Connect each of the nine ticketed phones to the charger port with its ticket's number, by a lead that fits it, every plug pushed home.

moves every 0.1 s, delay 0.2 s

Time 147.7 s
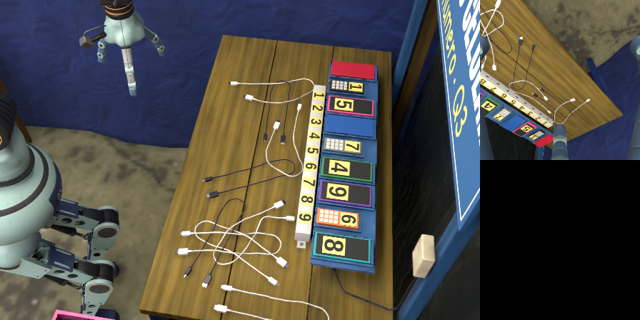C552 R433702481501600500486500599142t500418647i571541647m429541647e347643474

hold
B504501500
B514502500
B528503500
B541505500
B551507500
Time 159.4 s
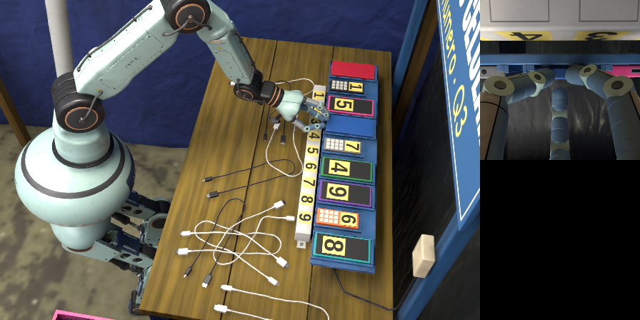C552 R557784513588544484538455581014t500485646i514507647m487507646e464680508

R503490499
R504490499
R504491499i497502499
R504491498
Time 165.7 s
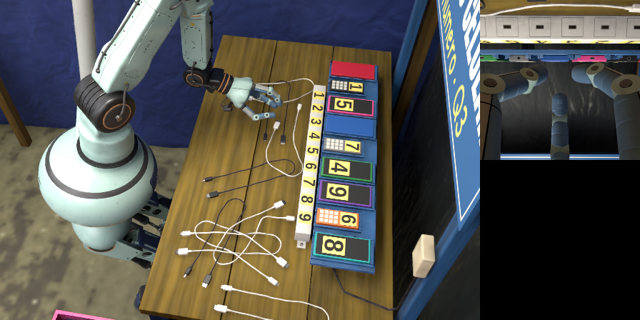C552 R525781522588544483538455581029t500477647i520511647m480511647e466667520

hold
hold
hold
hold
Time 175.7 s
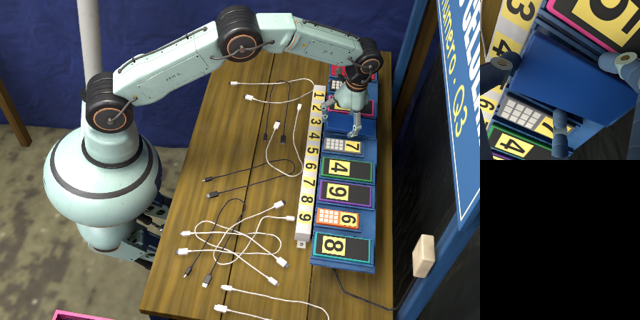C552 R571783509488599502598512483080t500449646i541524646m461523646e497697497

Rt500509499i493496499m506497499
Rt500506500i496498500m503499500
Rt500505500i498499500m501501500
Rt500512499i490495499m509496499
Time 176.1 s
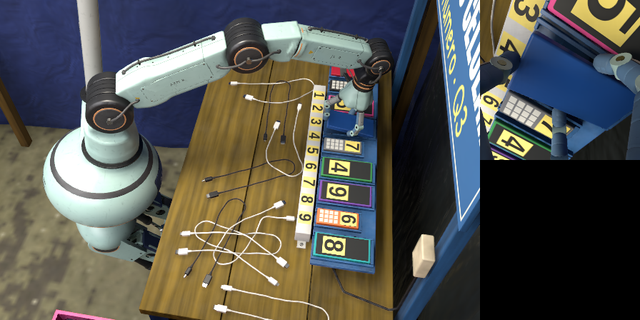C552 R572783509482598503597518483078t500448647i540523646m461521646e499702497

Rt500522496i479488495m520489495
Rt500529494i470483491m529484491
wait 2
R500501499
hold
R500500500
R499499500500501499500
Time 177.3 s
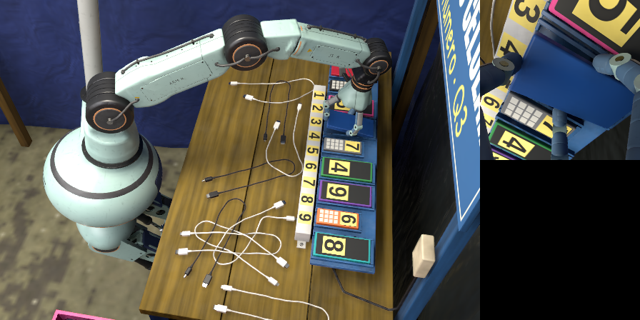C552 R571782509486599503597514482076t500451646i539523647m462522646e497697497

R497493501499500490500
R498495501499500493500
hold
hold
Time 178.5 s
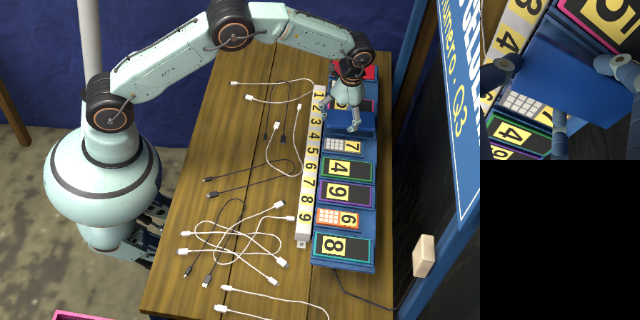C552 R570779508499600500600501498076t500451646i539523646m462521646e490685497

R502500493500469500500
R504500493501466500500
R505500493501464500500
R506501493500462499500
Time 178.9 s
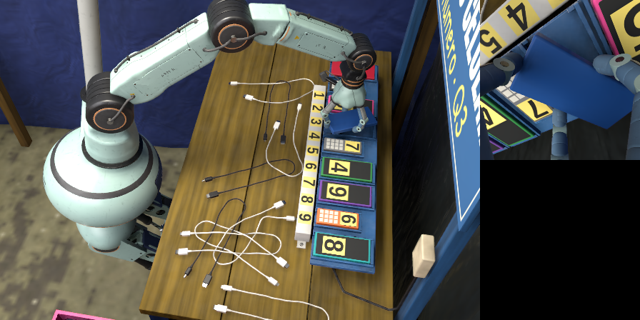C552 R571779505499600500589501546076t500451646i539523646m462521646e491686495

R507501494500459499500
R509500495500458500500
R510500496500457500500
R510501497500457500500
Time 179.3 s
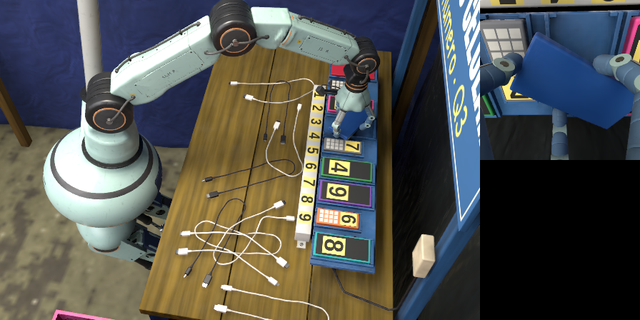C552 R574779502500600499546500589076t500451646i539523646m462522646e493689494

R510501499500457500500
R510501501501457500500
R510501503501458500500
R509501503500459499500
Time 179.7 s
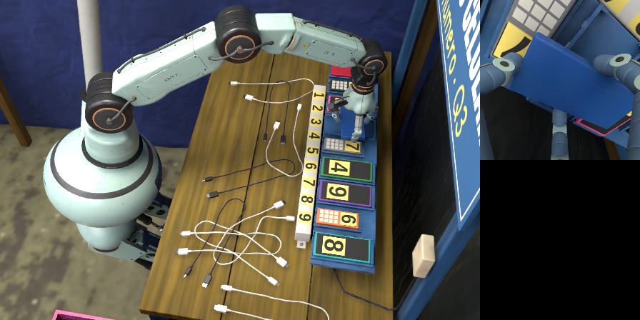C552 R579780501500600500483500599076t500451646i539523646m462522646e496694494

R509501505500461499500
R507501506500462500500
R506501506500465500500
R505501506501468500500
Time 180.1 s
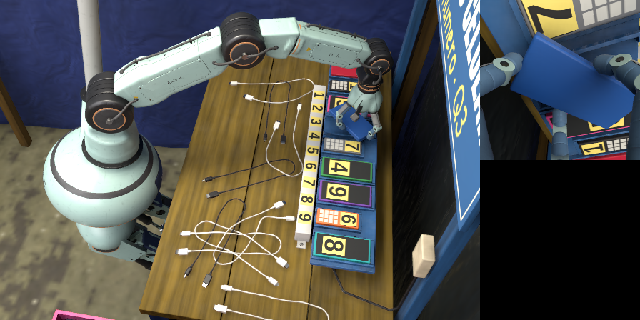C552 R582780503500600499435501576076t500451646i539523646m462522646e498699495

R504501506501471500500
R503500505500475500500
R502500504500479500500
R501501503500483500500
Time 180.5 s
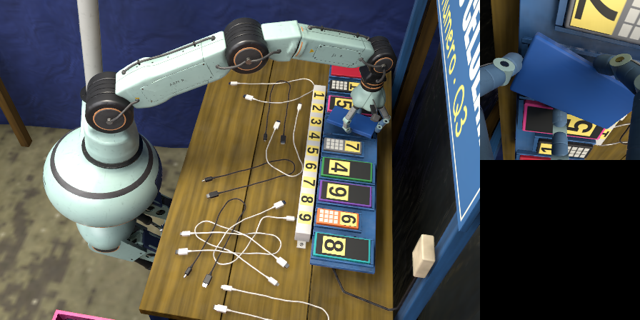C552 R584781506500600500408500539076t500451646i539523646m462522646e499702496

R500500502500489500500i472481490
R500500501
hold
hold
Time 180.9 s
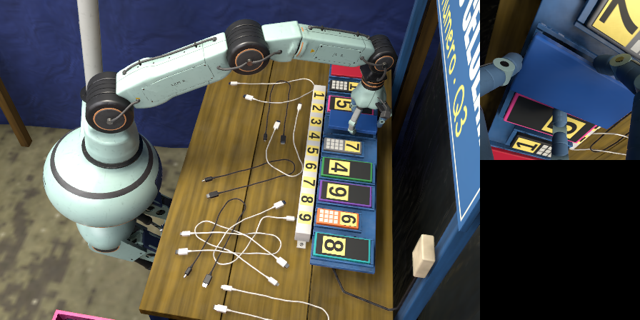C552 R585781507500600500402500518076t500451646i539523646m462522646e500703497

hold
R500500502502499498500
R500501503503499497500
R499501502503499495500
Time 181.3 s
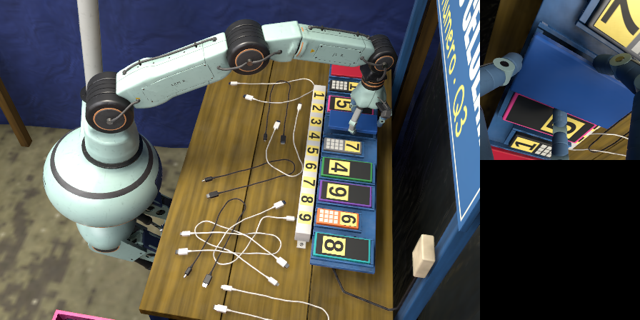C552 R585781507501600501402501517076t500451646i539523646m462522646e499702497

R499501501503500494500
R498501500503500494500
R498501499502500495500
R499501498
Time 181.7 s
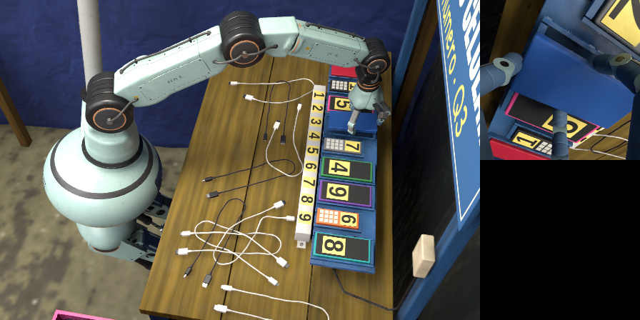C552 R585782508509599505402508517076t500451646i539523646m462522646e496695496

R499501498
R500501497
R500500497
R500501499498500500500
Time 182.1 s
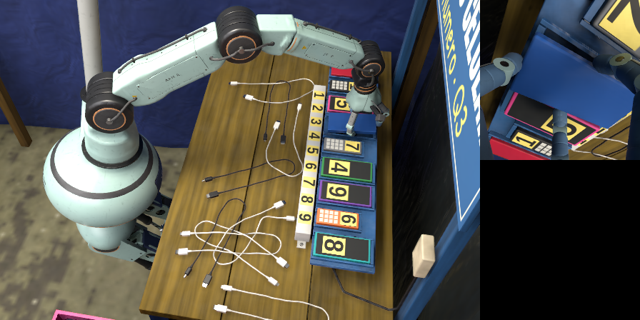C552 R584783507512599506402511517076t500451646i539523646m462522646e495693495

R500502501495500501500
R500502502494500501500
R500502501495500501500
R500502500497500500500
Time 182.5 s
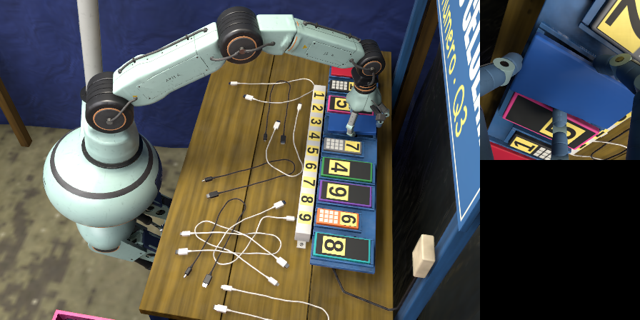C552 R584783507511599500402511517076t500451646i539523646m462521646e496694496

hold
R500499500
hold
R500500500t500519497i478486494m522488494
R499500501t500507499i492495499m508496499
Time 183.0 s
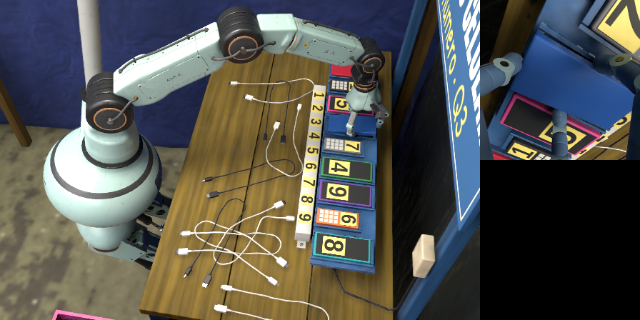C552 R584784507511599498402511517076t500451646i539523646m462521646e496695497

R498500501500500501500t500499500i501500500m499500500
R497500501t500497500i502501500m497501500
R497500501t500495500i504502500m496502500
R497499501t500495500i505503500m493504500
R497500501t500498500i504502500m495504500
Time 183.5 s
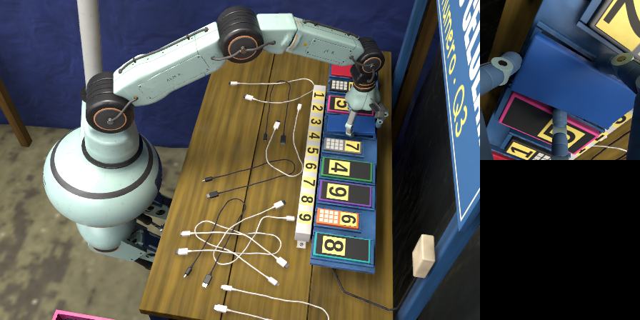C552 R584784507510599498402511517081t500448646i541524647m459523646e495694498

R498501501t500501500
R498501501
R498501501t500502500m496503500
Rm495503500
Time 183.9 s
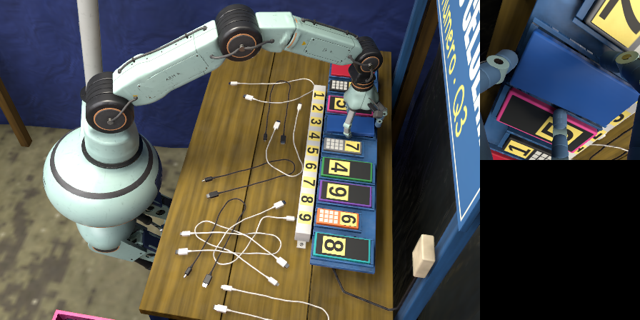C552 R582784508510599498402511517088t500446646i545526647m457525646e495693498

R499501501500500502500
R500501500500500504500m494504500
R501502500500500504500
R501502501501500505500m494504500
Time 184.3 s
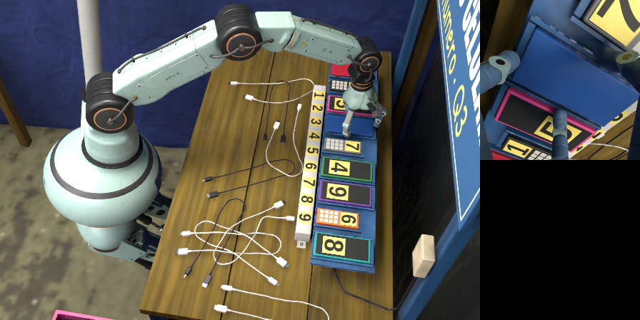C552 R582784508508600498402509517087t500447646i545526647m457525646e496695498

R501502501501500504500m493503500
R501502500500500503500
R500501501m492503501
hold
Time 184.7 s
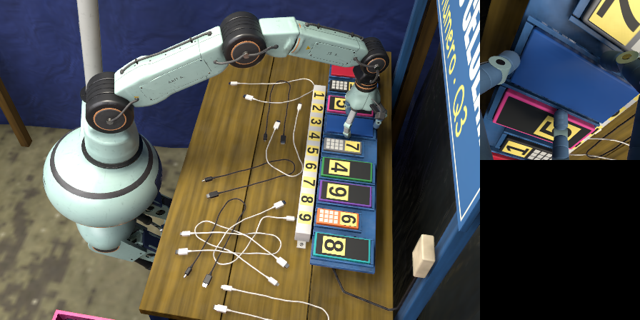C552 R582784508502600499401502517088t500447646i545526647m456526646e498699497

hold
hold
R501501501m492503500
R502500501
R503499501m491502500
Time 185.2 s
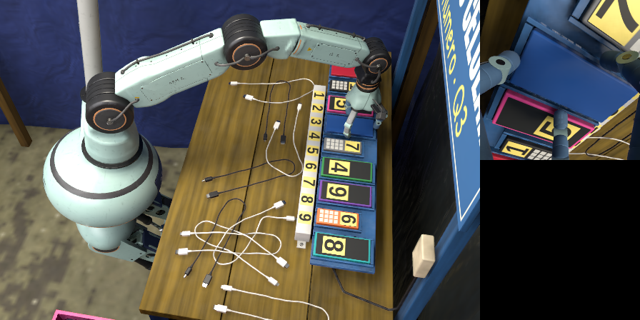C552 R582784507501600499401501517089t500447646i545526647m456527647e498700497

R503499501
R503498501
R502496501m492500499
R501493501
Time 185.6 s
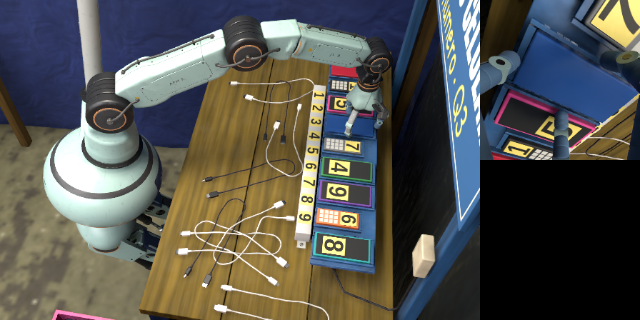C552 R583783507501600499401501517090t500447646i545526647m454528647e499701497

R500488501m500499499
R499485500m505498500
R498485500m506498500
R498491500
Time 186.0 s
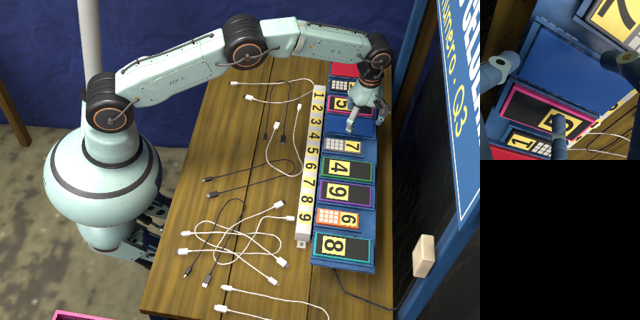C552 R583779508501600499401502517092t500447646i545526647m450527646e498699497

hold
hold
R499491501500501499500t500506500i495497500m506497500
R497481502499504498500t500512500i490494500m511494500
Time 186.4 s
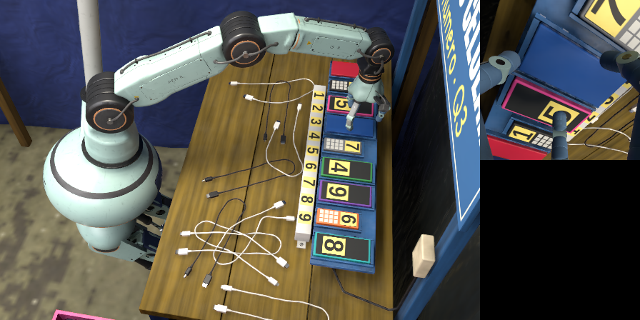C552 R583776508501600499401502517089t500448646i545526647m454526646e497698497

R491475503498509499500t500512500i490494500m511494500
R484475505496515500500t500512500i490494500m511494500
R475479509494519500500t500512500i490494500m510495500
R468483512492522501500t500512500i489494500m510495500
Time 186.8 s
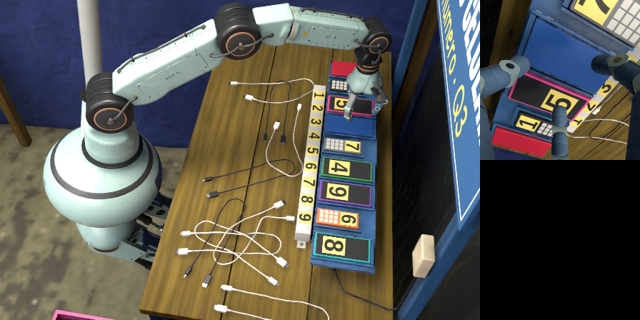C552 R579767509503600495405504530065t500460646i536521647m465520646e493689498

R465488513490524501500t500512500i489494500m510494500
R465494513489525501500t500505500i490494500m510494500
R466498512489525499500t500505500i495497500m504498500
R467501512489524498500t500503500i496498500m504498500
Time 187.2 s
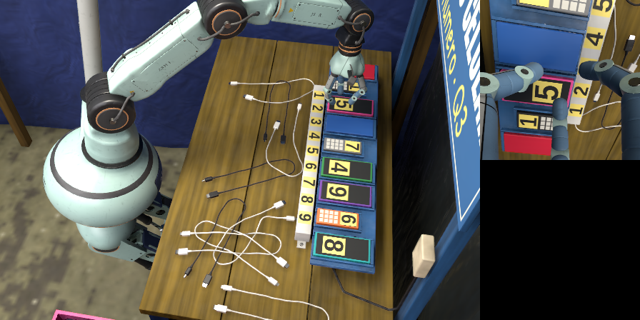C552 R564762514498598482421510560037t500474647i523514647m476514647e484679504

R467505512488523497500t500507498i493496497m506497497
R468510512487523496500t500501500i499499500m501500500
R470514511486522494500m500500501
R472519510485521493500
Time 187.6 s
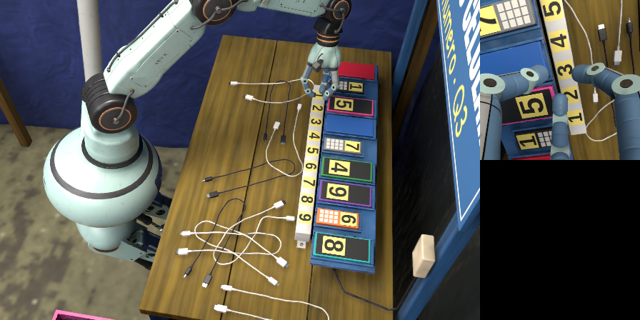C552 R550764519494594466447526581025t500479646i517510646m482511645e479674510

R474524510485520492500
R476529509485519490500
R477534507484519488500
R480536504484517488500
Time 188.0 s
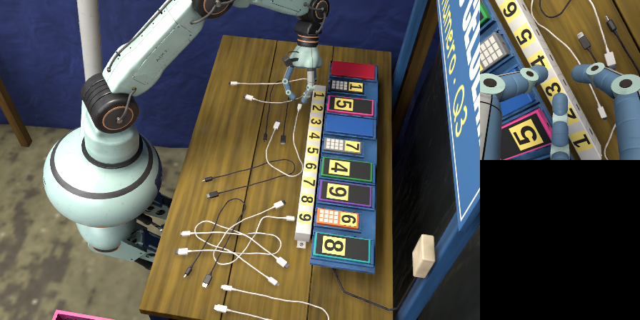C552 R538774523492585448478550584030t500477646i520511647m480512647e478678518

R484536501486514489500
R487533498489511491500
R491526495492508494500
R495519493495505497500
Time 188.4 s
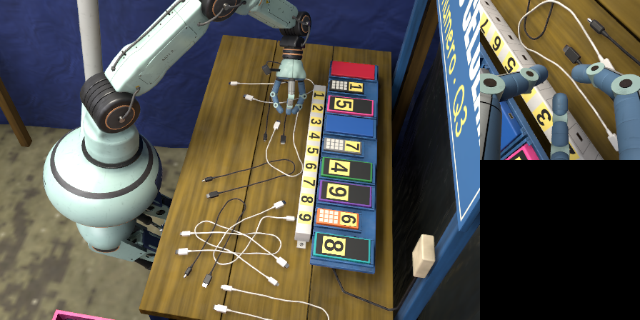C552 R531789524492573433505568573030t500477646i520511647m480512647e482688526

R498511495
hold
hold
hold
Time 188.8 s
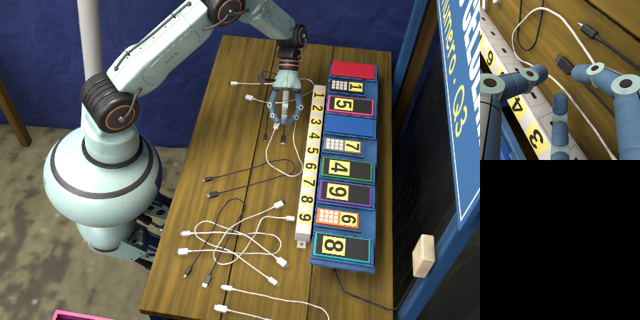C552 R529794522491571430510571570030t500477646i520511647m480512647e483692528

R500505495
R500511489
R501514488500501500500
R501514489
R500513490
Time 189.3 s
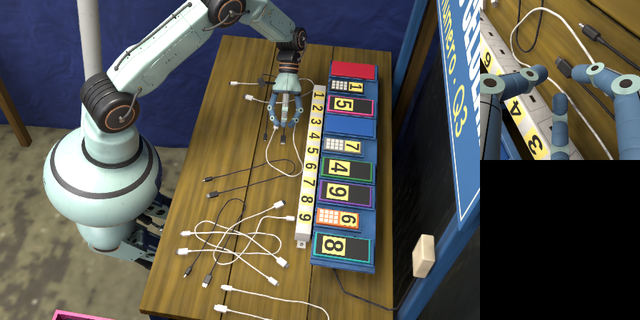C552 R529797519491571430510571570030t500477646i520511647m480512647e485693527

R499510492
R499508494
R499506496
hold
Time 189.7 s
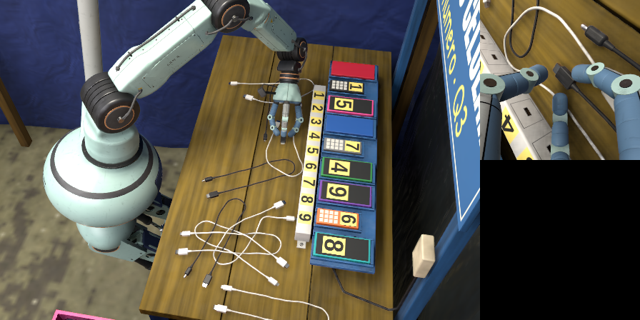C552 R529803514490571430510571570029t500477646i520511647m480511647e487695526

hold
Ri501502500m500502500
Rm500503500
Ri501503500
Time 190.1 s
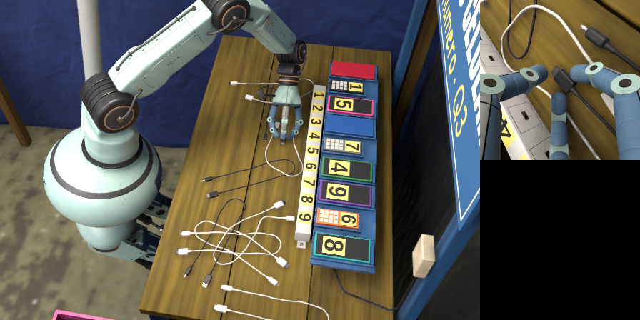C552 R529803514490571430510571570028t500477646i519510646m480510646e487695526

R500502499i501503501
R500503499m500504501
hold
Ri501504502
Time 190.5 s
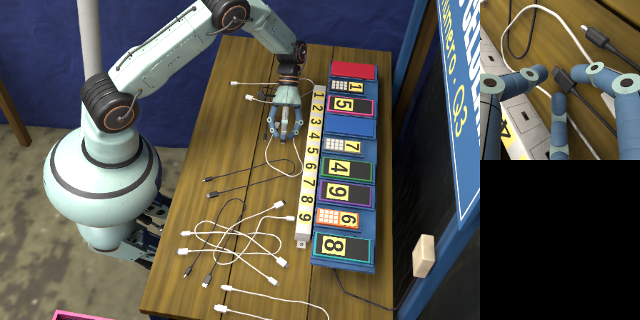C552 R529803514490571430510571570028t500477646i519510646m481510646e487695526

Ri501505502m499505502
hold
Rt500504500i497502501m503502501
Rt500512500i490497501m510497501
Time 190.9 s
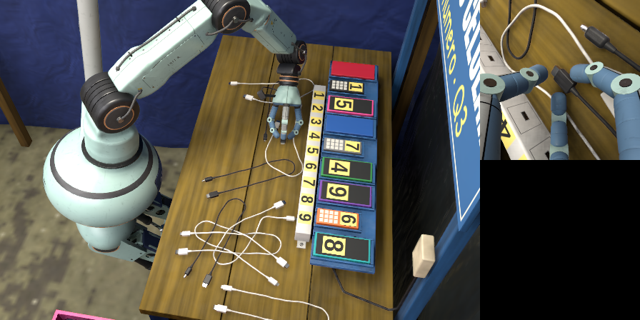C552 R529803514490571430510571570028t500477646i519509646m481509646e487695526

Rt500504500i498501500m502501500
Rt500504498i493498497m507498497
Rt500506497i489496495m511496495
hold
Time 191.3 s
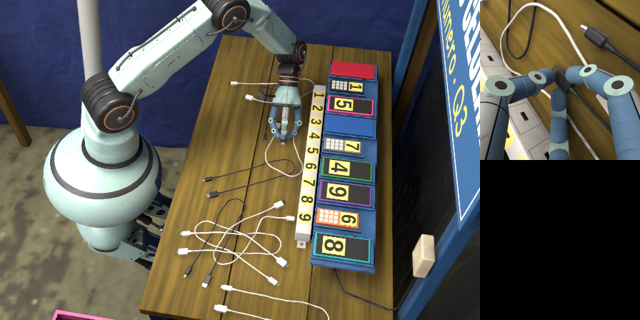C552 R529804514490571430510571570017t500484646i515507646m485507646e487695526

Ri490496497m510496497
hold
hold
hold
